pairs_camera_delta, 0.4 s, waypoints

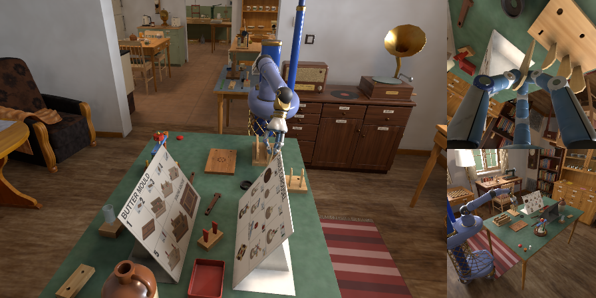R 216 11 1233, -20 98 5, 98 19 7, 1, tips 0 -10 147, 6 5 145, -6 5 145. Base. Camera 801, 1 -87 -49

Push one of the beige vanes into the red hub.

position x=+16 y=-25 z=+19 rotation rx=+10.5 ry=-20.0 rz=+20.3 grip=-1 thumb thumb_x=+0 thumb_y=+14 thumb_z=-8 index index_x=-13 index_y=-9 index_z=-9 middle middle_x=+13 middle_y=-9 middle_z=-9 | base forward=+0 left=+0 turn_left=+0.0
